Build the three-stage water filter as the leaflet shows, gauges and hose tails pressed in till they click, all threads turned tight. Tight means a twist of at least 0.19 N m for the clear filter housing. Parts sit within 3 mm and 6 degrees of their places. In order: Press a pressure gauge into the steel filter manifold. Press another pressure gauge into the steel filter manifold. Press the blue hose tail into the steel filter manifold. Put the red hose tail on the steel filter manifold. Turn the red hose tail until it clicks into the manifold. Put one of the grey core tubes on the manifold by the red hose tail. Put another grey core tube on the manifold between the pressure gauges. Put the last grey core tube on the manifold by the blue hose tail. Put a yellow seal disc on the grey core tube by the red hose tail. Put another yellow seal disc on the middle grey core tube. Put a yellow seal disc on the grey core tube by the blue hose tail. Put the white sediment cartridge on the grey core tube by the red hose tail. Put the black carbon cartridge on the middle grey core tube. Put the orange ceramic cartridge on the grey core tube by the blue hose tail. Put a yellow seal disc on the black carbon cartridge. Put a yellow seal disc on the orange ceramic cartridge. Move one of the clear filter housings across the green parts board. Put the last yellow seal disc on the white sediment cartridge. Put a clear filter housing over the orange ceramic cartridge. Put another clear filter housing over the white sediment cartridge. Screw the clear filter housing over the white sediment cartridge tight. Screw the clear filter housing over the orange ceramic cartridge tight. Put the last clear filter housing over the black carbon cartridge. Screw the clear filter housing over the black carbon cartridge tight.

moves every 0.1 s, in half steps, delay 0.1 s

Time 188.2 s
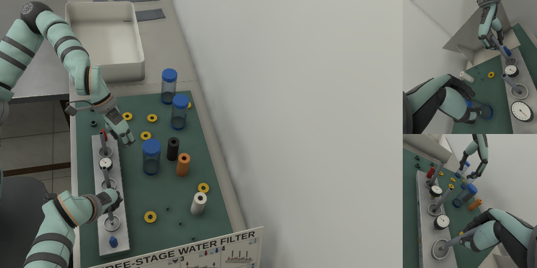C553 R468704330500600500566500575005t513529604i518549605m504545605e450634242 L471694381502600503417501556024t513479604i518442605m504442605e403648449

L539526587498466500500
L536536581498470500500
L532544572498474500500
L525546549500482500500
L513542526500488500500
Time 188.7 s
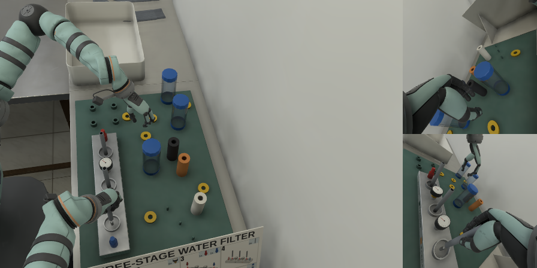C553 R467704330500600500566500575006t513529604i518549605m503545605e450634242 L482703405501600500404501529024t513479604i518442605m504442605e399654454

L504522510
L498504500
hold
hold
hold
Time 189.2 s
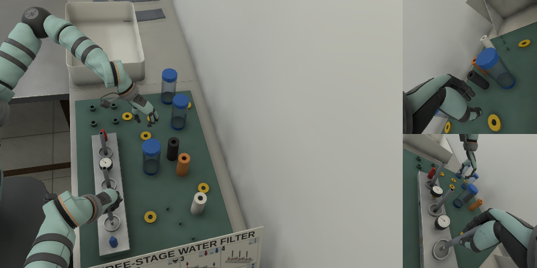C553 R467704330500600500566500576006t513529604i518549605m503545605e450634242 L484709408500600500403500524024t513479604i518442605m504442605e399656455

hold
R500498498
hold
hold
R498498498
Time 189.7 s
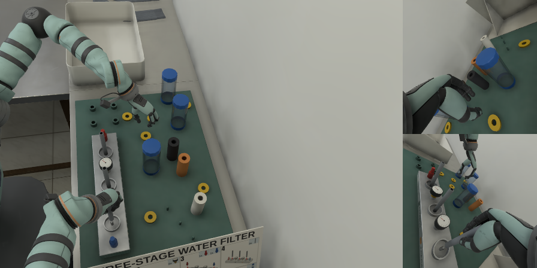C553 R468704330500600500566500576006t513529604i518549605m503545605e450634242 L484709408500600500403500524024t513479604i518442605m504442605e399656455

hold
hold
Lt500501501i500498501
Rt501508498m500499500 Lt500508501i499490502m500506497
Lt500518501i497479501m501518482
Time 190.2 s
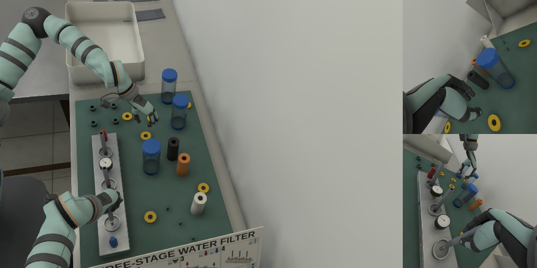C553 R468704330500600500566500576006t513529604i518549605m503545605e450634242 L484709408500600500403500524025t513479604i518442605m504442605e399656455

Lt500526499i496474498m501519469
Lt500525498i496478497m500513465
Li498486497m500506477
Li498494498
Lm501501494
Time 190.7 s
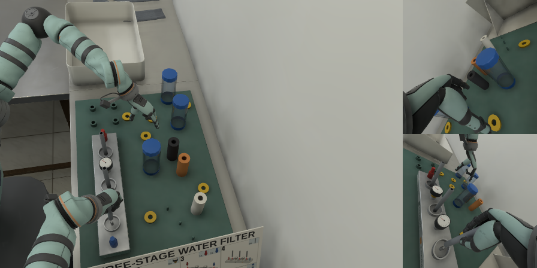C553 R468704330500600500566500576006t513529604i518549605m503546605e450634242 L484709408500600500403500524058t513508604i514412604m505462569e399656455

hold
Li499500500
Lm500500499
hold
Li500502501
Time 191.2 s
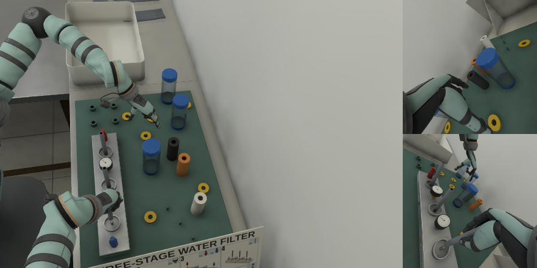C553 R468704330500600500566500576006t513529604i518549605m503546605e450634242 L484709408500600500403500524061t513510603i513411603m505463563e399656455

R499504496 L493494507498500500500t500494501i500510498
R499516492504500499500 L487490520496500501500t500491500i500517490
R499522492 L482498540490498502500t500488495i500516488
R499522496 L479518556482496503500t500487488i500507491e460514517
R498520500 L485540567477494506500t500489487i500502495
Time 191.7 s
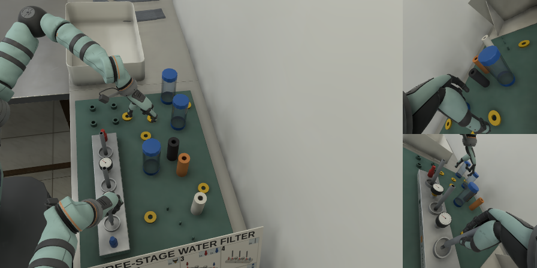C553 R468708328500600502566499575006t513529604i518549605m503546605e452637241 L481709414499600494403501523041t513500602i513429595m505463563e392658458

R498516500 L498556569471492507500t500495498i500503499m500500499
R500510498 L511564563468492505500t500501500i500501498
R500502498 L520566557470494505500t500499498i500501499
L525564549474494504500t500496497i501503499
L529558540478494504500t500500498i500499500m500500501
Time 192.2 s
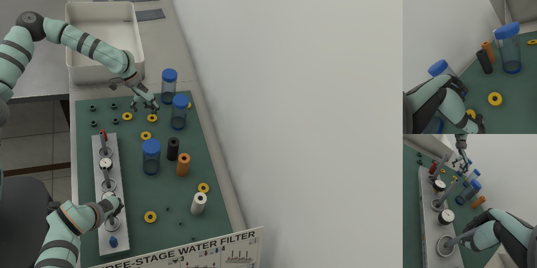C553 R468711329500600502566499576006t513529604i518549605m503546605e454638241 L483726431495594467401501517033t513492594i513431591m505463562e393669461

L523548527484496503500t500500499i500499500
L512538510492498501500t499501498
L504522501496500501500
L500506498
hold
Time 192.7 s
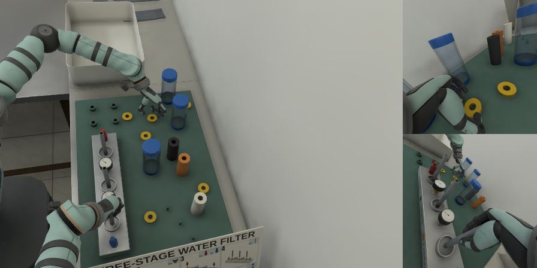C553 R468711329500600502566499576006t513529604i518549605m503546605e454638241 L488737437493590456401500515032t512491591i513431591m505463563e398676460

hold
hold
hold
hold
hold
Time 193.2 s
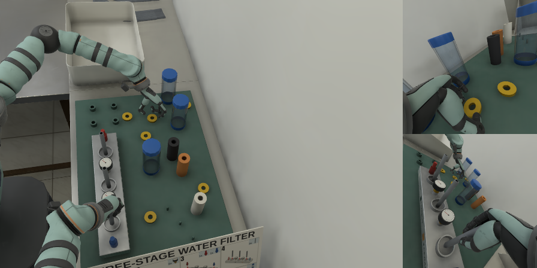C553 R468711329500600502566499576006t513529604i518549605m503546605e454638241 L488737436494590457401500515032t512491591i513431591m505463563e398676460

hold
R498510498 L498508498
R498520498t501505498i499495498 L500520498t501497500i500503500e504528501
R498518498t500502500i500498500m500499500 L500524500t501495500i500505500e508530501
R498510498t500499500i500501500m500501500 L498520500
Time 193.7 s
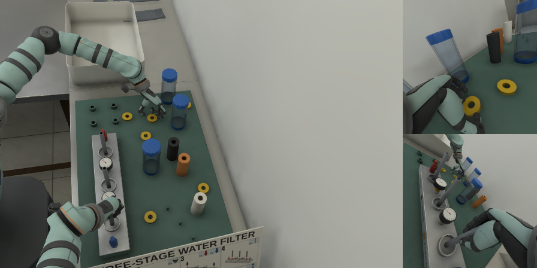C553 R468714329500600502566499575006t513529604i518549605m503546605e455639242 L488740436494590457401500515031t512491591i513431591m505463563e398679461

Rt500499500i500502500m500502500 L498508498i501505500
Rt500499500i500502500m500503500 Lt501496500i501505500
Rt500498500i500503500m500503500 Li500505500
R500494498t500494500i500506500m500508500 Li500505500
R500474498t500493500i500508500m500510500 Lt499501500i500501500
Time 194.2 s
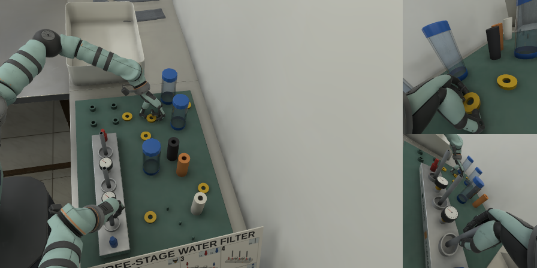C553 R468715329500600502566499576011t513527605i518552605m503549605e456639242 L488743437494590457401500515022t514485591i514439592m505463563e398681461

R498452498i500505500 Lt499498499i500503499m500500498
R498430498t500497500 L498494498t499495499i501505498m500500497
R499416504500502498500 L498488498t500493499i501506498
R505422530500506500500 L497474494t500496499m500500497
R515436554498510500500e498456561 L492460491t500497499i500504499m500500497
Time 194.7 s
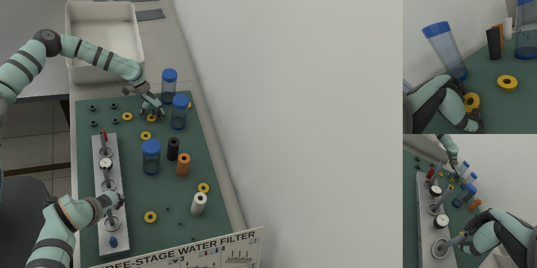C553 R468701329500600502566498575025t513521605i518558605m503558605e449634239 L488742437494590457401500515021t513485591i514440591m505463560e398680461

R531452562498512500500i499500500e507462574 L482446479500502500500
R542468558498512500500e514476569 L471432462500504500500m500500497
R542488542 L463426448500508500500t500497499i501506499
R535504525 L457426438500512500500t500496499i501506498m500500497
R520506509502502498500 L454428435500512500500t500495499i501507498
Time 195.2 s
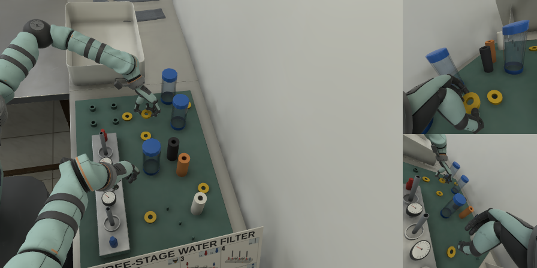C553 R478691345499600499572501569025t513520605i517558605m503558605e452627257 L481725427492590457402500519020t513484591i514439592m505463556e390670461

L455430437500512500500i501508497m500500498
L453430437500514500500t500494498m500499498
L450432435498516500500
L452434433498516502500
L452438431498514502500
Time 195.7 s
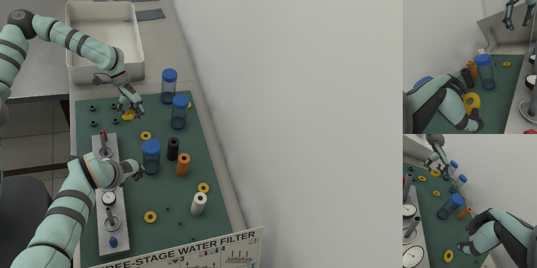C553 R479692346500600500573500568025t513520605i517558605m503558605e452627258 L468707410487590459405501531021t513484591i514439591m505462553e383663461

L449444429500514500500
L447452428500514500500
L449470429498510500500
L455492439498508502500
L471512460498506502500
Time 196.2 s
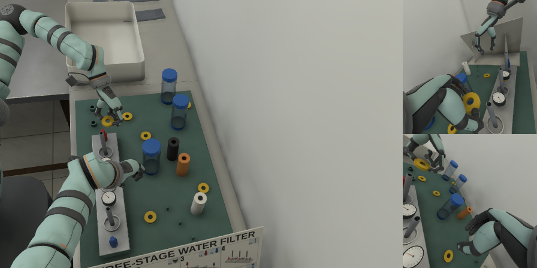C553 R479692346500600500573500568025t513520605i517558605m503558605e452627258 L455697392483590461409501541021t513484591i514439591m505462553e381660460

L487522482e506498499
L495516495t501495499i501507498
Lt501497499i501505499
Lt500498499m500500501
Li501504499
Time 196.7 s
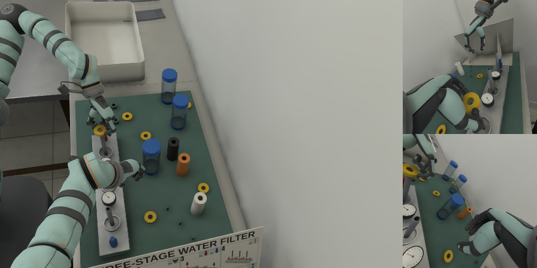C553 R479692346500600500573500568025t513520605i517558605m503558605e452627258 L452700388481590460410500543021t514484591i514439592m505462553e381660460

Lm500500502
hold
hold
hold
hold
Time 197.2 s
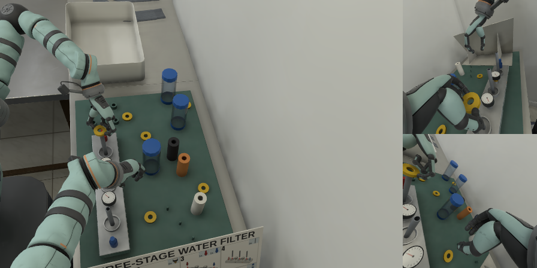C553 R479692346500600500573500568025t513520605i517558605m503558605e452627258 L452700388481590460409500543021t514484591i514439592m505462555e381660460

hold
R497496496
hold
hold
hold
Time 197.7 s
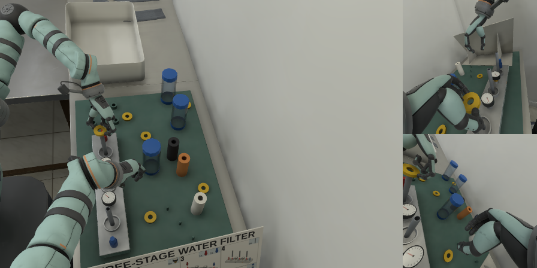C553 R479691345500600500573500568025t513520605i517558605m503558605e452627258 L452700388481590460409500543021t514484591i514439592m505462555e381660460

Rt500499500i500501500m500499500
Rt500493501i500509502m501492495
Rt500482501i498520501m501482481
Rt500474499i496527499m501481468
Rt500475498i496522497m501488466
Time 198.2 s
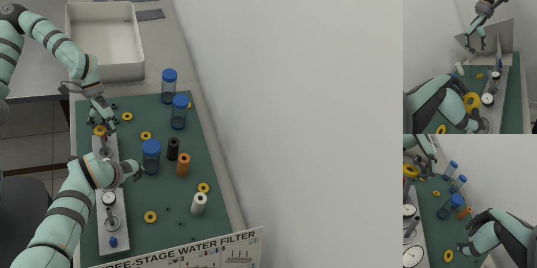C553 R479691345500600500573500568035t512510606i517571607m504545594e452627258 L452700388481590460409500543021t514484591i514439592m505462555e381660460

Ri497513497
Rm501498490
Rm501499494
hold
R506492501500502500500t501508500i500494501 L498500498
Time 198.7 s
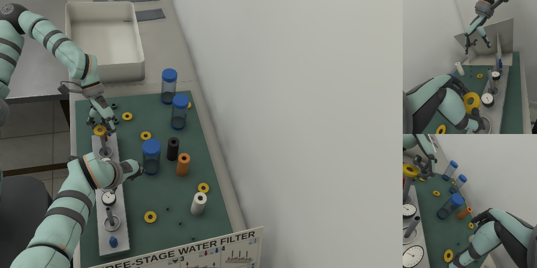C553 R479691345500600500573500568060t512490603i513589604m505537565e452627258 L452700388481590460409500543021t514484591i514439592m505462555e381660460

R519482505502508500500t501512497i500489497 L498506498
R540478511506518501500t500515491i500488494 L500512498
R562482520508526501500t500513487i500490489 L500514498
R575490524508530499500t500507493i500494492 L500510498
R575498526510534498500t500503499i500497499m500500499
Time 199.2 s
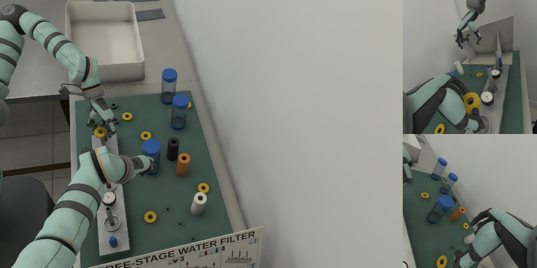C553 R490688349499600504583498556036t513507595i513573598m506537562e455627264 L452704388481590460409500542021t514484591i514439592m505462555e381661460

R571504524510536498500t499500499i499500498m500499500
R566510521510534498500i500500499 L496496499
R562514520512534498500t499502499i500497498m500500499e514512557
R562520518510536498500t500506500i501493499m500500497e512514559
R560524518510536498500t500501498i500499497m499500500e514520558
